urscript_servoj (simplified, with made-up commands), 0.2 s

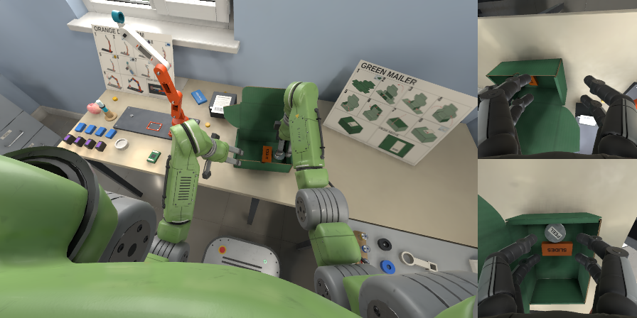R joints -17 5 62 44 125 142 -46, 543 -56 101, 0 1 -100, -99 -13 -1, 61, tips 19 -39 147, 18 38 146, -18 38 146, -18 -38 147. L joints -1 -35 51 115 142 135 44, 420 141 141, 40 -21 -89, 9 98 -19, 83, tips 18 50 147, 18 -49 147, -18 -49 147, -18 49 147. Torso joints 637. Base. Camera 97 16 726, 48 12 -87, 24 -97 0
right: servoj([-0.2932, 0.0809, 1.0748, 0.7709, 2.1809, 2.4773, -0.7975])
right: rq_move(132)
right: set_thumb([0.019, -0.039, 0.147])
right: set_index([0.018, 0.038, 0.146])
right: set_middle([-0.018, 0.038, 0.146])
right: set_ring([-0.018, -0.038, 0.147])
left: servoj([-0.0174, -0.6164, 0.8939, 2.0030, 2.4809, 2.3488, 0.7692])
left: rq_move(87)
left: set_thumb([0.018, 0.050, 0.147])
left: set_index([0.018, -0.049, 0.147])
left: set_middle([-0.018, -0.049, 0.147])
left: set_ring([-0.018, 0.049, 0.147])
set_torso([0.637])
set_base([0.000, 0.000, 0.0000])

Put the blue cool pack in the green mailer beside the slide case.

right: servoj([-0.2582, -0.0021, 1.1982, 0.8253, 2.1449, 2.5797, -0.7898])
right: rq_move(88)
right: set_thumb([0.019, -0.049, 0.147])
right: set_index([0.018, 0.049, 0.147])
right: set_middle([-0.018, 0.049, 0.147])
right: set_ring([-0.018, -0.050, 0.147])
left: servoj([-0.0188, -0.6163, 0.8943, 2.0029, 2.4794, 2.3490, 0.7700])
left: rq_move(86)
left: set_thumb([0.018, 0.049, 0.147])
left: set_index([0.018, -0.050, 0.147])
set_base([0.000, 0.000, 0.0001])
